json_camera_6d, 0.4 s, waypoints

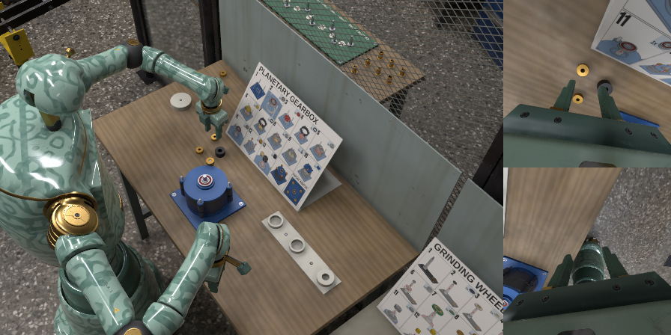R -91 294 1456, 1 60 80, -24 78 -58, 55. L -133 -124 1905, -1 60 80, 72 56 -41, 43. Base. Camera 1511, 0 -60 -80
{"right": {"position": [-0.091, 0.294, 1.456], "rotation": [0.970, 0.191, -0.150, -0.243, 0.778, -0.579], "gripper": 0.055}, "left": {"position": [-0.133, -0.124, 1.905], "rotation": [0.693, -0.571, 0.441, 0.721, 0.556, -0.413], "gripper": 0.043}, "base": [0.000, 0.000, 0.000]}

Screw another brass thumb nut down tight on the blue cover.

{"right": {"position": [-0.091, 0.294, 1.456], "rotation": [0.970, 0.192, -0.150, -0.244, 0.778, -0.579], "gripper": 0.055}, "left": {"position": [-0.133, -0.130, 1.931], "rotation": [0.478, -0.701, 0.529, 0.878, 0.386, -0.282], "gripper": 0.043}, "base": [0.000, 0.000, 0.000]}
